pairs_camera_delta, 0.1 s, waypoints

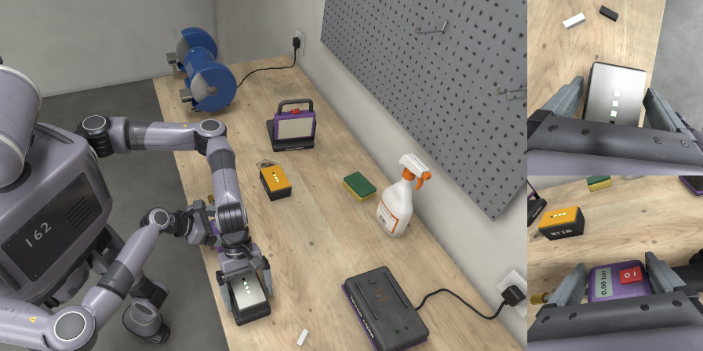R -96 140 1043, 81 12 58, 36 68 -64, 89. L -37 290 910, 17 93 33, -93 26 -25, 94. Camera 920, 1 -69 -73

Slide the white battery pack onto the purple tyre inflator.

R: position x=-1 y=-2 z=+1 rotation rx=+0.2 ry=-1.0 rz=-0.4 grip=-10 | L: position x=+0 y=+0 z=+1 rotation rx=+0.3 ry=+0.0 rz=-0.2
